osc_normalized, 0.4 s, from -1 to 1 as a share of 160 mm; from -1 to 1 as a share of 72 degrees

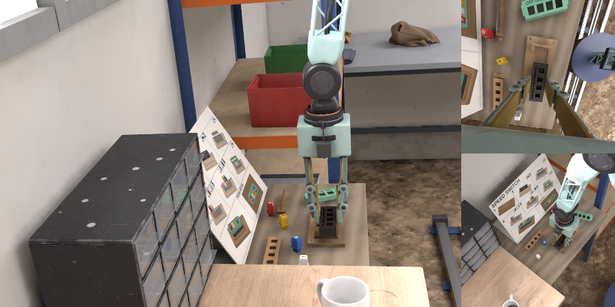R 574 130 71, 0 2 -100, -100 -2 0, 39. Camera 501 1431 804, 20 -90 -39, -98 -18 -10

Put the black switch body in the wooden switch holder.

[0.027, -0.184, -0.055, -0.001, 0.001, -0.008, 0.68]
